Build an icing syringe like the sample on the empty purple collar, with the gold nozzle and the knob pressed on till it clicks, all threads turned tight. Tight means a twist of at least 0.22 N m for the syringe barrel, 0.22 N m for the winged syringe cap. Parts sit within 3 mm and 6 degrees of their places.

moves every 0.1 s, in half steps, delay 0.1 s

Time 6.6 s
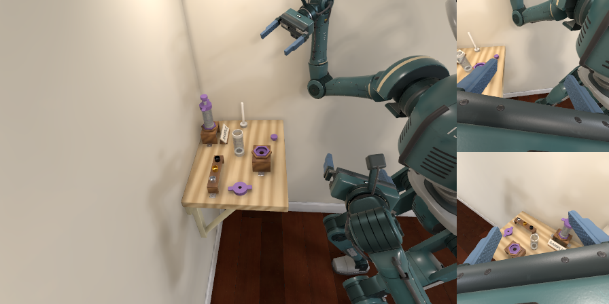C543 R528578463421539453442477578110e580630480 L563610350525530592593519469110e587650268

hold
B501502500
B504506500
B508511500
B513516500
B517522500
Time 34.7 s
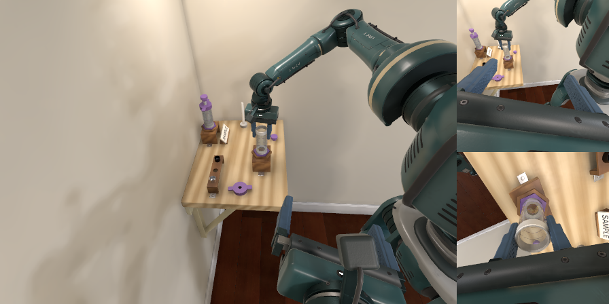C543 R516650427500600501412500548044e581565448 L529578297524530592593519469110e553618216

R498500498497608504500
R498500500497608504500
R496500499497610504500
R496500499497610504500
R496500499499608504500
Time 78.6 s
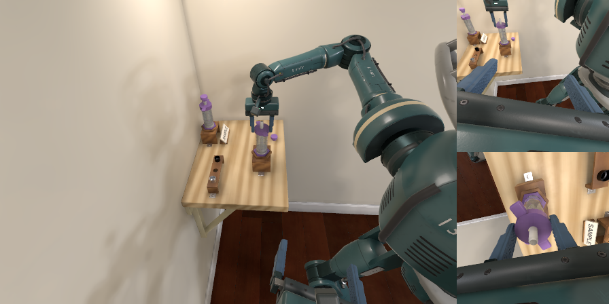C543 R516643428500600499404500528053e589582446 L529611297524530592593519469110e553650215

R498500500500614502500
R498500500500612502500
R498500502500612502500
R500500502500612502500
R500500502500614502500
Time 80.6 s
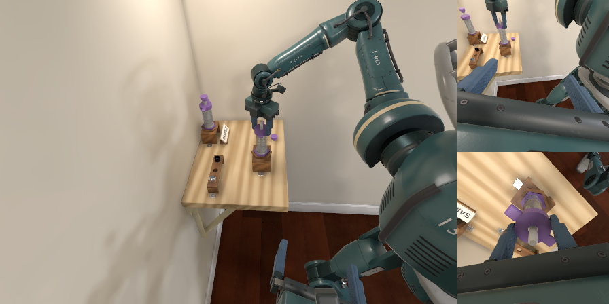C543 R516644427500600500573500432053e584556432 L529611297524530592593519469110e553650215

R500500502502504500511
hold
R500500500500504500500
hold
hold
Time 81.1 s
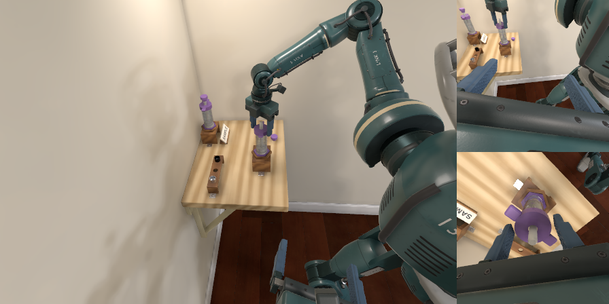C543 R516643428500600500571500430064e584556432 L529611297524530592593519469110e553650215

hold
R502470500502492502500
R505442507504482503500
R523446534507460505500
R543476563513440506500
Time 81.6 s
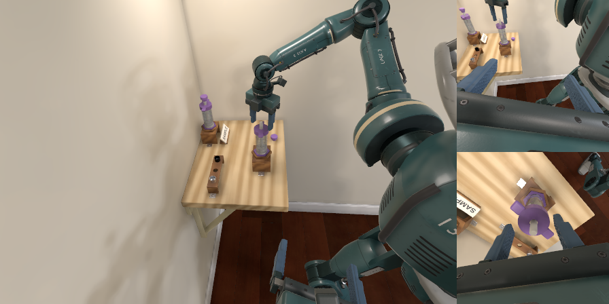C543 R518635431497600503581504442064e590554432 L529611297525530592593519469110e553650215

R551518577517428507500
R545552574519426505482
R538576567520426501500
R535584562522428499500
R530588555524428500500
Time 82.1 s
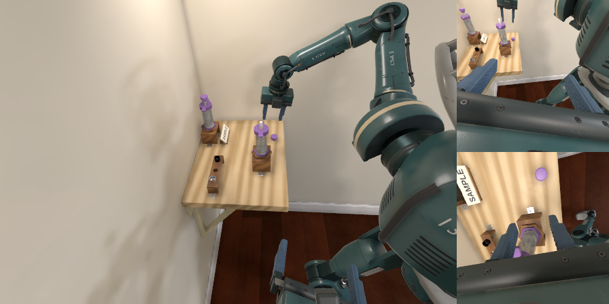C543 R529649449487598513599512507046e604562436 L529611297525530592593519469110e553650215

R525590550525428498500
R519596545527428496500
R514592543527432496500
R507580531521448497500
R501558522515466496500
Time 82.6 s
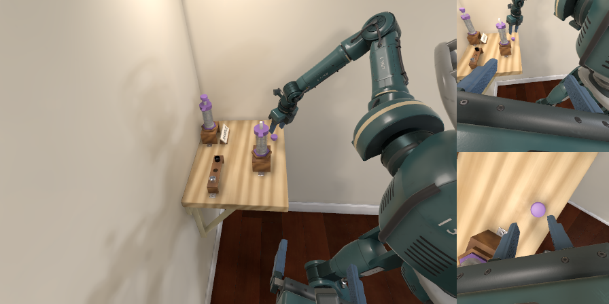C543 R534673461477595523576503564046e601569440 L529611297524530592593519469110e553650215

R500532512509484497500
hold
hold
hold
hold
hold
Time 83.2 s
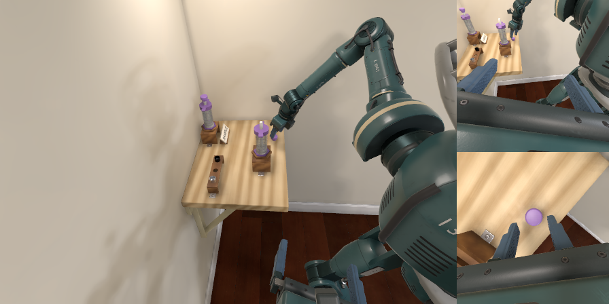C543 R534677462476594525572500570046e599571441 L529611297524530592593519469110e553650215

R497518506
R494538511
R492544511
R493536509
R495520505
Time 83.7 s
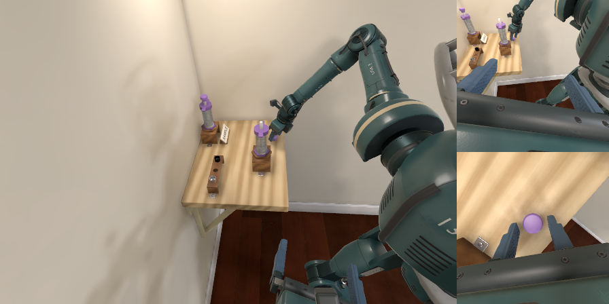C543 R532685464477594524572500570046e596577444 L529611297524530592593519469110e553650215

hold
hold
R500498500500500500460
R500498500500500500460
R500500500500500500460
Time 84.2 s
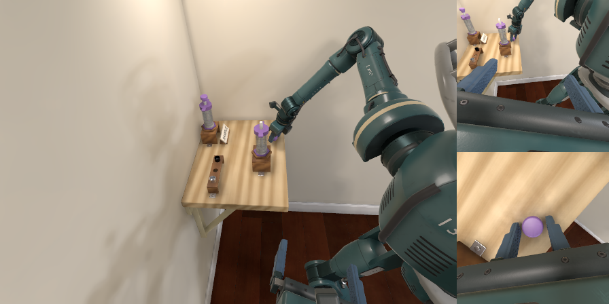C543 R532685465477594525572500570032e595578444 L529611297524530592593519469110e553650215

hold
hold
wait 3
R500468500500498500500
R498432498500496500500
R497404491500496500500
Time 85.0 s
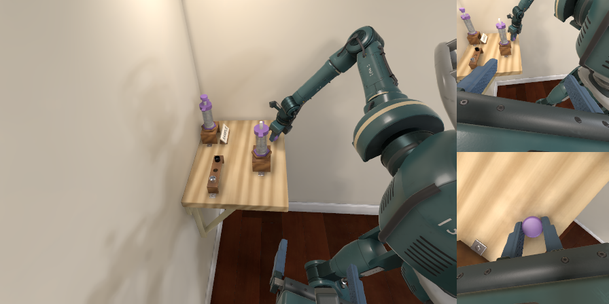C543 R532681465476594524571500570029e598573442 L529611298525530592593519469110e553650215

R494394485498494500500
R489390476498492500500
R485394465500492500500
R481400455500492500500
R474406443498492500500
